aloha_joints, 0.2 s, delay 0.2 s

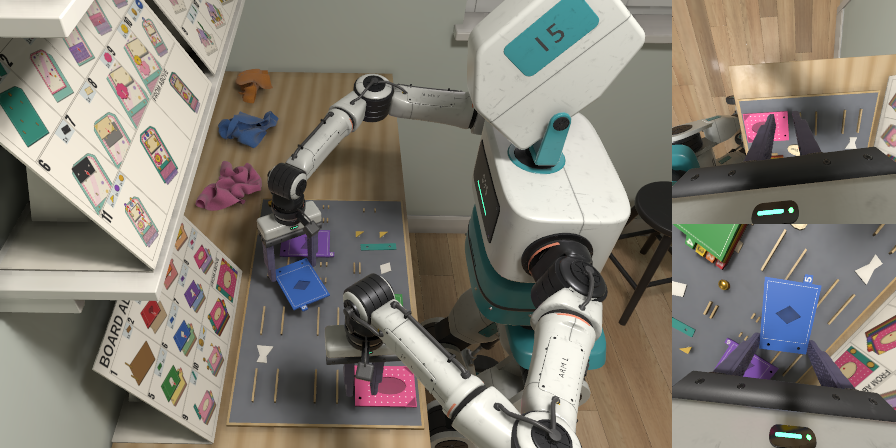R joints 96 9 -101 69 98 -83 121, 529 -24 862, 1 0 -100, 88 48 1, 87. L joints 107 70 -99 121 99 -93 -34, 376 305 922, 0 0 -100, 100 9 0, 33. Torso joints 304. Base. Camera 417 828 1863, 1 -70 -71, -100 -2 1
[1.870, 1.219, -1.729, 2.110, 1.719, -1.619, -0.593, 0.25, 1.670, 0.156, -1.758, 1.212, 1.714, -1.442, 2.108, 0.68, 0.304, 0.000, 0.000, 0.000]

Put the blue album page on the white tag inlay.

[1.870, 1.219, -1.729, 2.110, 1.719, -1.619, -0.593, 0.25, 1.679, 0.085, -1.702, 1.349, 1.702, -1.477, 1.431, 0.60, 0.304, 0.000, 0.000, 0.000]
